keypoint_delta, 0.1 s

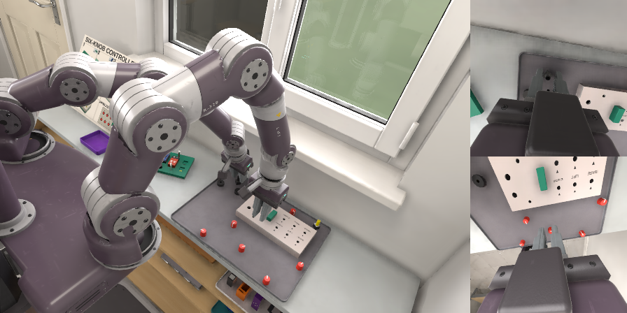R 156 646 561, 0 100 0, 79 0 -61, 14. L 111 724 789, 21 94 26, 78 0 -62, 24. Base. Camera 1507, 8 63 77, 99 -13 0

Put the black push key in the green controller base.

R500500500 L500504501500500500500500500 B500500500
